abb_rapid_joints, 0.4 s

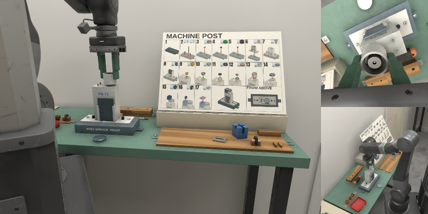R joints 38 7 106 -1 68 13, 266 -247 190, -1 0 -100, 78 62 -1, 41. Torso joints 384. Camera -490 -96 303, 88 -39 -28, -40 -91 -1
MoveAbsJ [38.2,6.8,105.8,-0.5,67.5,13.4], vmax, fine, tool0;
g_MoveTo 40.8;
Set_torso [383.9];

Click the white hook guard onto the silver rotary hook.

MoveAbsJ [38.1,7.6,107.0,-0.5,65.5,13.5], vmax, fine, tool0;
g_MoveTo 32.5;
